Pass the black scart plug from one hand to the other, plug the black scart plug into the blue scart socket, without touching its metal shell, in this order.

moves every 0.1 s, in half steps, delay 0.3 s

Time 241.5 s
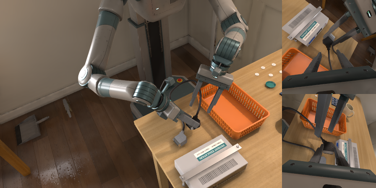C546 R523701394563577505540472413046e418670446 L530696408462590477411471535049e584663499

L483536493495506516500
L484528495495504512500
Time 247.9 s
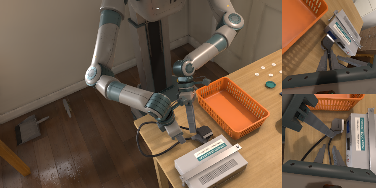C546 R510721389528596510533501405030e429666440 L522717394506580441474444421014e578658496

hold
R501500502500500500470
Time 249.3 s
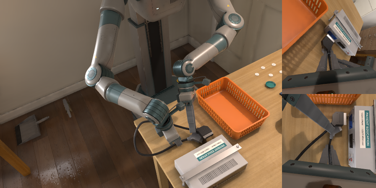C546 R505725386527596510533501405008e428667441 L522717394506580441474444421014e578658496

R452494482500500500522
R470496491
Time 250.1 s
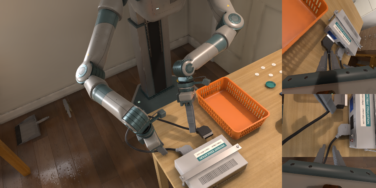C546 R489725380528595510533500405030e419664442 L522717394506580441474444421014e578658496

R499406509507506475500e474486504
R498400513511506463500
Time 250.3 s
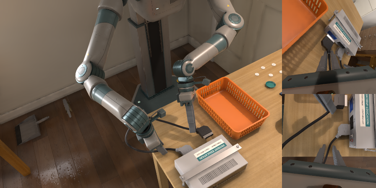C546 R489723380528595510533500405030e419663442 L522717394506580441474444421014e578658496

R496402514513506456500
R495416512513506456500
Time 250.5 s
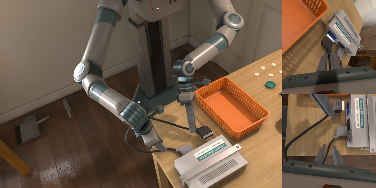C546 R489717380532594509531499405030e417662442 L522717394506580441474444421014e578658496

R495432512512506460500
R497450509509504470500
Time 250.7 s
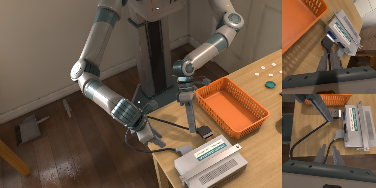C546 R489709381542590512529499404030e414661443 L522717394506580441474444421014e578658496

R498464507507504477500
hold
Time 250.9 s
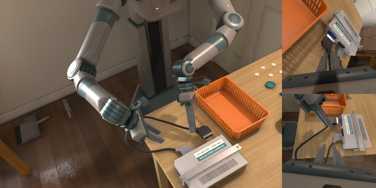C546 R488702382553584514528499404030e410660444 L522717394506580441474444421014e578658496

R501488504
R501494504501500497500
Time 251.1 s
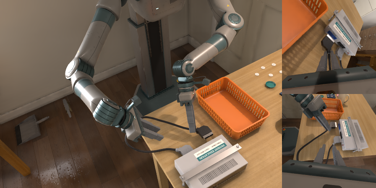C546 R488698382560579516526499404030e408660446 L522717394506580441474444421014e578658496

hold
hold
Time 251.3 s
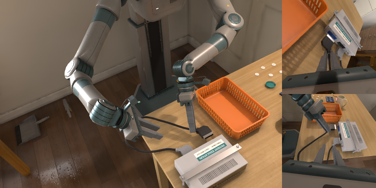C546 R488697382563576516525499403030e407661446 L522717394506580441474444421014e578658496

hold
hold
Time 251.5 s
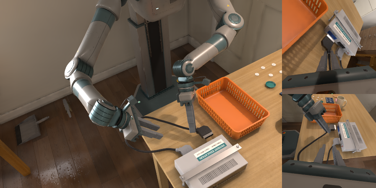C546 R488697382563576516525500403030e407661446 L522717394506580441474444421014e578658496

hold
R501498504
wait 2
R501498504 L504502494
L508508485500498500500
L508512479
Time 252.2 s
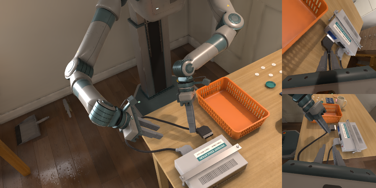C546 R488697383564575517526500403030e407661446 L522717394506580441474444421014e578658496

L506512479
L507506483
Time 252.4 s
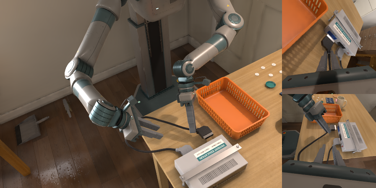C546 R488697383563575517526500403030e407661446 L523717394506580441474444421014e578658496

L508502487
L507498489498500501500
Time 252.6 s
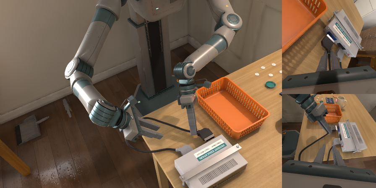C546 R488697383563575517526500403030e407661446 L523719392507581441475444421014e576658495

L506496492
L506496494
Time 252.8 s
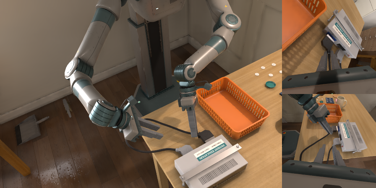C546 R488697383564575517526500403030e407661446 L524719390507581441475444421014e575658495

L507496496500502500500
hold
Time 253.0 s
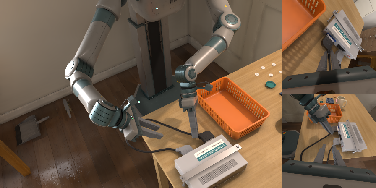C546 R488697383563575517526500403030e407661446 L524720389507580441475444421014e574658495

L506496498
hold
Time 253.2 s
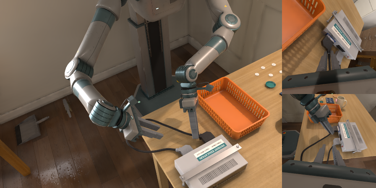C546 R488697383563575517526500403030e407661446 L525720388507580441475444421014e574658495

hold
hold
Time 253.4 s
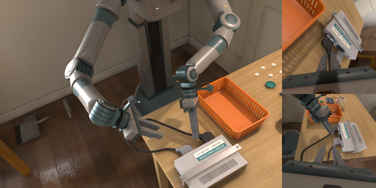C546 R488697383564575517526500403030e407661446 L525720388506581441474444421014e574658495

L507496496498502501500
L511496490498504501500
L517496486500504500500
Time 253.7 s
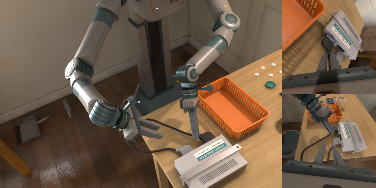C546 R488697383564575517526500403030e407661446 L525720388506581441474444421014e574658495

L520496485500506500500
L522496484
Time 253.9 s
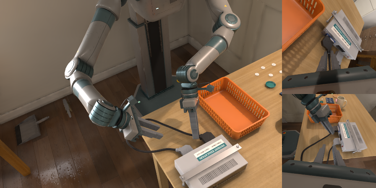C546 R488697383564575517526500403030e407661446 L525720388506581441474444421014e574658495

L525496486
L525496488497502497500
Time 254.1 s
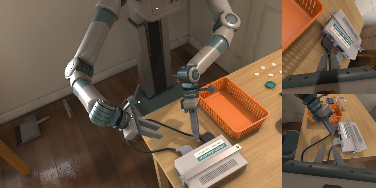C546 R488697383564575517526500403030e407661446 L525719387504581442474445421014e574657495

R501498502
L524496490
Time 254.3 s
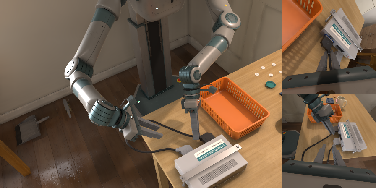C546 R488697383564575517526500403030e407661446 L525719387502582442473445421014e574657495

hold
R503498503
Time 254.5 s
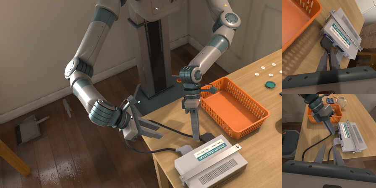C546 R488697383564575517526500403030e407661446 L525719387501582442472445421014e574657495

hold
L518496492496496495500
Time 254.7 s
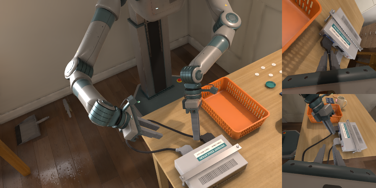C546 R488697383564575517526500403030e407661446 L525719386501582442472445422014e575657495

L515498493496492495500
R501498502 L509498495496490495500
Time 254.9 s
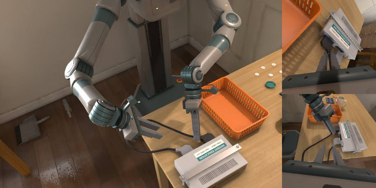C546 R488697383564575517526500403030e407661446 L525719386501582442472445422014e575657495

L504498501496490495500
L502498506496492495500
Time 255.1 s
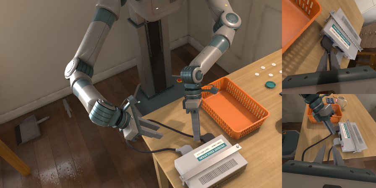C546 R488697383564575517526500403030e407661446 L525719386501582442472445421014e575657495

hold
R501496504
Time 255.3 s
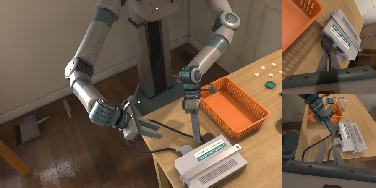C546 R488697383564575517526500403030e407661446 L526719386504581442474445421014e574657494

hold
hold
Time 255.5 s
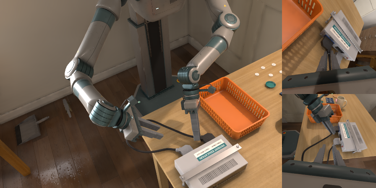C546 R488697383563575517526500403030e407661446 L526720386506580441475444421014e573657494

hold
L500498506500498500519
hold
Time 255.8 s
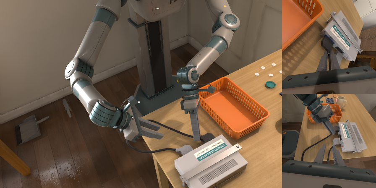C546 R488697383563575517526500403030e407661446 L526720386506580441475444421014e573657494

L500496506
hold
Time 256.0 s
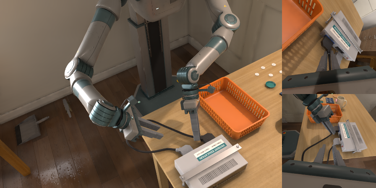C546 R488697383564575517526500403030e407661446 L526720386506580441475444421015e573657494

R501498502 L501496504
L499484511
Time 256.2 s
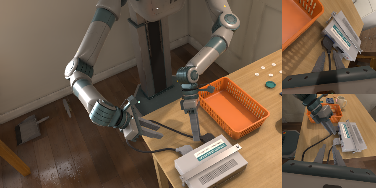C546 R488697383563575517526500403030e407661446 L525720387507580441475444421033e573657495

L499470521
L495444535
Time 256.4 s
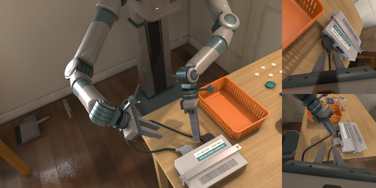C546 R488697383564575517526500403030e407661446 L525720387507580441475444421033e573657495

L491424543
L488406542
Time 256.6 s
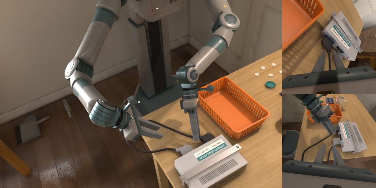C546 R488697383564575517526500403030e407661446 L525719387507580441475444421033e573657495

L485400538
L483406531e510452486
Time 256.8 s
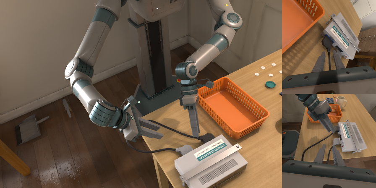C546 R488697383564575517526500403030e407661446 L525714390507580441475444421033e576657495

L484414522
L486432515
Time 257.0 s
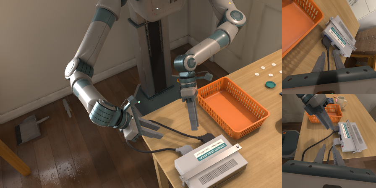C546 R488697383564575517526500403030e407661446 L524707393507580440475443421033e579654494

L489446510
L494466506
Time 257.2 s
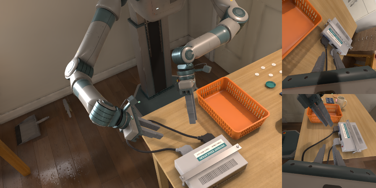C546 R488697383564575517526500403030e407661446 L522699396507580440475443421033e581651494

hold
L499492504
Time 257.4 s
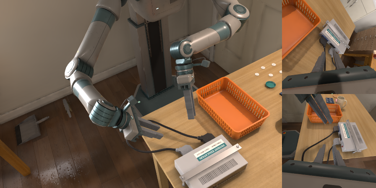C546 R488697383564575517526500403030e407661446 L521694396507580441475444421033e581647493

hold
hold
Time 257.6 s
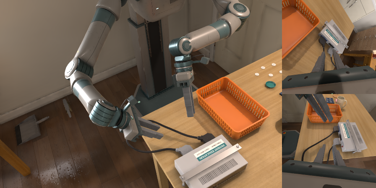C546 R488697383564575517526500403030e407661446 L521691397507580441475444421033e581645492

hold
hold
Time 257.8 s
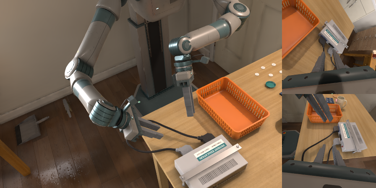C546 R488697383563575517526500403030e407661446 L520691397507580441475444421033e581645492

hold
hold
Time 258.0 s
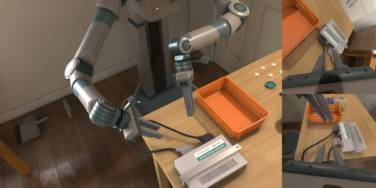C546 R488697383563575517526500403030e407661446 L520691397507580441475444421033e581645492

hold
hold
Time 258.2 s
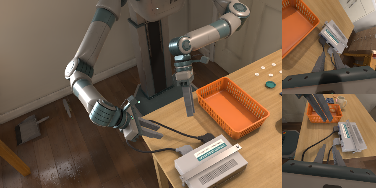C546 R488697383564575517526500403030e407661446 L520691397507580441475444421033e581645492

hold
hold
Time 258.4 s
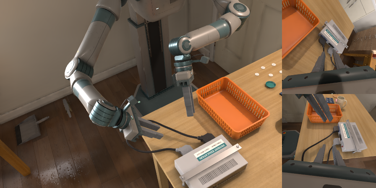C546 R488697383563575517526500403030e407661446 L520691397507580441475444421033e581645492

done
